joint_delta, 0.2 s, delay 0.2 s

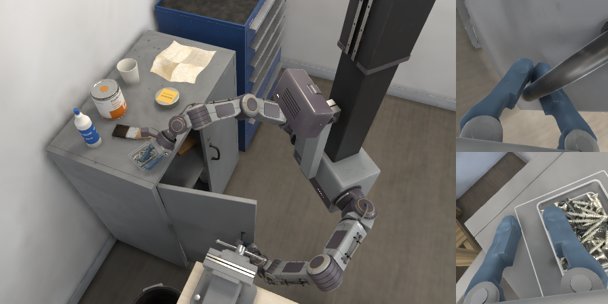R joints 130 11 54 36 48 -27 123, 641 -197 447, 81 15 -57, 18 -98 0, 21. L joints 107 33 31 101 -15 -16 86, 420 71 73, 17 -79 -59, -98 -21 0, 0. Torso joints 223. Camera 611 547 1464, -19 -54 -82, -92 39 -4

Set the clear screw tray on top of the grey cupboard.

R502506505512502509501515 L502502498503500501499501
